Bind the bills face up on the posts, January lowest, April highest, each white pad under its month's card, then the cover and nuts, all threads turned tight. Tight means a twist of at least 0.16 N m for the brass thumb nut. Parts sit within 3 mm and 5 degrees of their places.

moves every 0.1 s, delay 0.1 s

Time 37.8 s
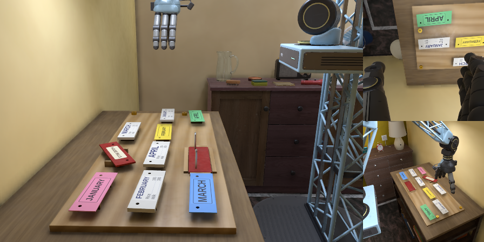C517 R485512562499600500489500401152t500408676i530590678m500590678r470590678e578377583

hold
B500500504
B501500513
B503500527
R500500498 B505500540
B506500551
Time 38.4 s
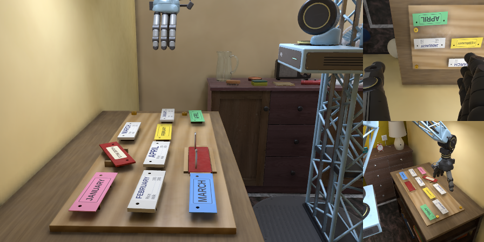C517 R484512551499600500496500400152t500408676i530590678m500590678r470590678e575377579

B507500560
B507500567
R500500499 B508501572
B508501574
B508501572
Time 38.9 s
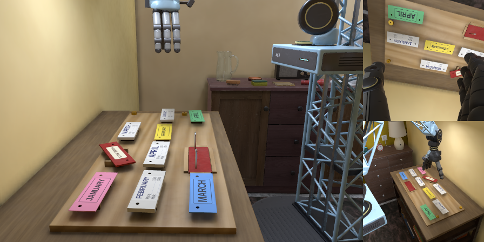C517 R486512512499600500520500402152t500408676i530590678m500590678r470590678e568377561

B507501567
B507501561
B506500553
B505500543
B503500530
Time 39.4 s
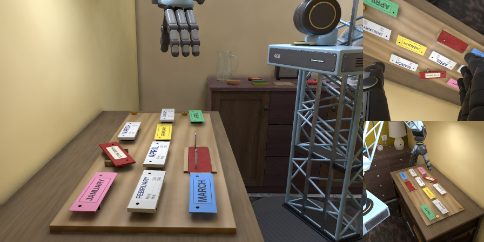C517 R495512480499600500540500408152t500408676i530590678m500590678r470590678e565377544

R500500502 B501500516
R499500503
hold
hold
hold
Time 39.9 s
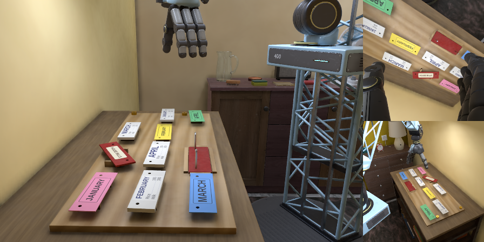C517 R497512476499600500543500410152t500408676i530590678m500590678r470590678e566377543

hold
hold
R501502498500503500500t500503500i500497500m500497500r500497500
R502506496500507500500t500507500i500493500m500493500r500493500
R503512492500514500500t500509500i500491500m500491500r500491500
R505516488500520500500t500510499i500490499m500490499r500490499
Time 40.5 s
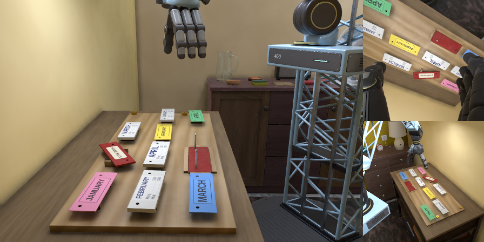C517 R497514475499600500536500407148t500413676i530584679m500584679r470584679e564378541

R506521484500525500500t500509499i500490499m500490499r500490499
R507523482500529500500t500508500i500490500m500490500r500490500
R507524482500531500500t500507500i500490500m500490500r500490500
R508524482500530500500t500507500i500490500m500490500r500490500
R508525482500530501500t500507500i500489500m500489500r500489500
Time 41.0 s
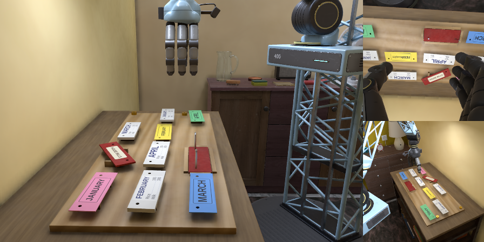C517 R501525467500600500487500401119t500426676i530568678m500568678r470568678e560382530

R508525482500530501500t500508499i500489500m500489500r500489500
R508525482500531501500t500508499i500489500m500489500r500489500
R507524483499531501500t500509500i500489500m500489500r500489500
R507524482499530501500t500509500i500489500m500489500r500489500
R508524483500530500500t500510500i500495500m500495500r500495500
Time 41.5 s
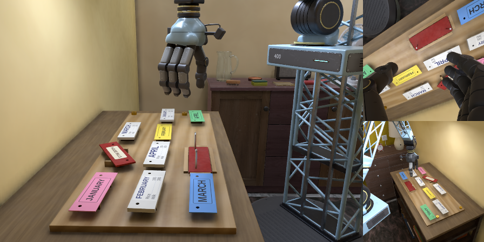C517 R504538457499600500436499423091t500437676i530551678m500551678r470551678e558387515

R508525482500530500500t500510500i500495500m500495500r500495500
R507525482500530501500t500510500
R507524482500531501500t500510500i500497500m500497500r500497500
R508523482500530501500i500495500m500495500r500495500
R507522484500527501500t500501500i500499500m500499500r500499500
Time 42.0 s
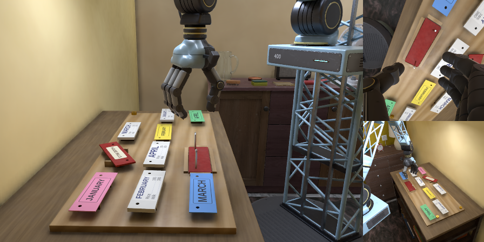C517 R508551448499600500405499469070t500451676i530545678m500545678r470545678e558393499

R506519487499523501500t500501500
R504513491499517501500t500501500
R503508494500510500500
R501503497500505500500
Rt500501500
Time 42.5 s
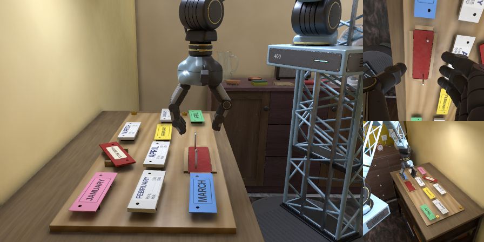C517 R511559442499600500400499501068t500453676i530544678m500544678r470544678e559397491

hold
hold
R498500505
R497500512t500501500
R494501524
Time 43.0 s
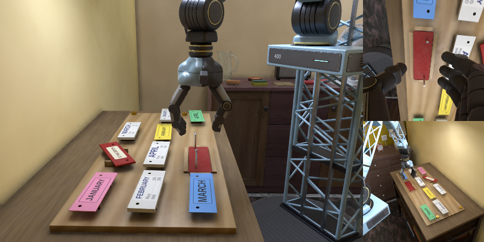C517 R510559443499600500400499502067t500453676i530544678m500544678r470544678e559397492

R492501535500499500500
R488502545
R487502550e487493530
R486502552
R486502553
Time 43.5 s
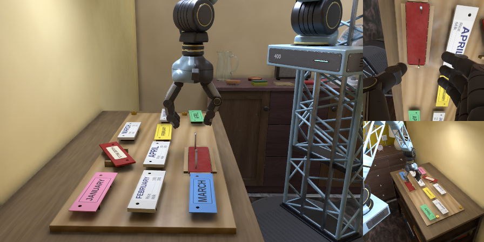C517 R505560464499600500400499501067t500454676i530544678m500544678r470544678e554394505

R487502553
R487502552
R487502553500499500500
R486502552
R486502552
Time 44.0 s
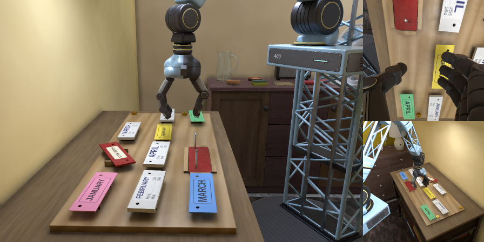C517 R498561492498600500400498500067t500454676i530544678m500544678r470544678e548392521

R486502552
R487502552
R487502553
R486502553
R486503552
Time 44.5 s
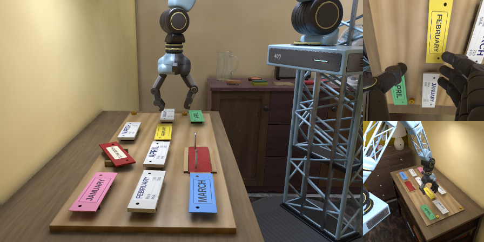C517 R490562520498600500400498500067t500454676i530544678m500544678r470544678e544392538

R486504552500499500500
R487506550
R489513543
R492519532
R496520517
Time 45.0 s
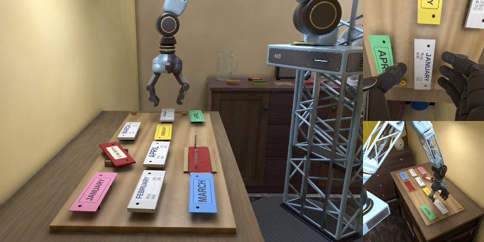C517 R484567545499600499400499499067t500454676i530544678m500544678r470544678e538397553

R498515506
R500508501
hold
hold
hold
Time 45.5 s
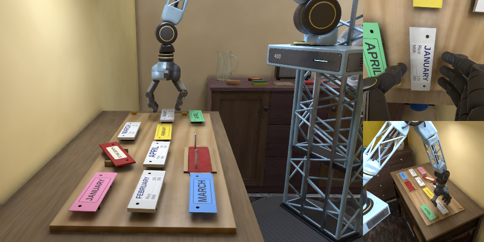C517 R483572548498600500400498499067t500454676i530544678m500544678r470544678e535400554

R501503500
R502507500
R502512500500499500500
R502515500
R502514501
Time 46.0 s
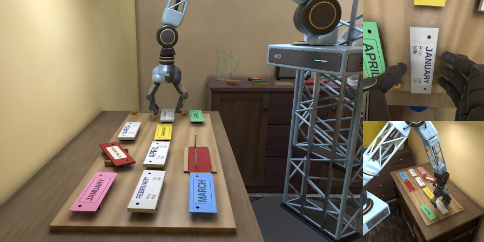C517 R484577548499600500400498498067t500454676i530544678m500544678r470544678e532402553

R501510500
R500505500
hold
R500500500
Rt500502500i500498500m500498500r500498500
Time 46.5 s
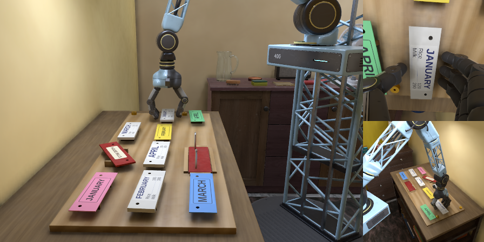C517 R484579548498600500400498498067t500454676i530544678m500544678r470544678e530404553

Rt500505500i500495500m500495500r500495500
Rt500509500i500492500m500492500r500492500
Rt500505500i500495500m500495500r500495500
Rt500505500i500495500m500495500r500495500
Rt500502500i500499500m500499500r500499500
